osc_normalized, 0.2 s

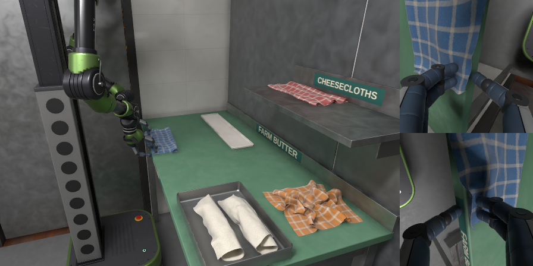R 238 -78 801, 62 0 -79, 79 0 62, 20, tips 0 -16 144, 12 22 147, -12 22 146. L 240 154 802, 62 0 -79, -79 0 -62, 19, tips 0 15 144, 12 -20 147, -12 -21 147. Base. Camera 103 -1269 1393, 28 88 -39, 95 -31 -1

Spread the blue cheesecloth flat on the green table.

[-0.009, 0.000, 0.007, 0.000, 0.000, 0.000, 0.91, 0.000, 0.011, 0.001, 0.000, -0.009, 0.000, 0.000, -0.009, 0.001, -0.007, 0.000, 0.007, 0.000, 0.000, 0.000, 0.71, 0.000, 0.008, 0.003, 0.000, 0.009, 0.003, 0.000, -0.014, -0.001, 0.000, 0.000, 0.000]
